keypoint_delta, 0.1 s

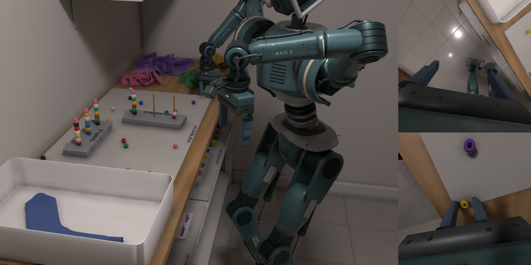R 39 777 1917, -1 100 0, -96 -1 29, 33. L 95 528 1034, 0 100 0, -41 0 91, 110. Base. Camera 805, 0 46 89, 100 -1 0

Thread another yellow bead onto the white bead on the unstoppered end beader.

R500505500475500508525501493 L500500500 B500500500
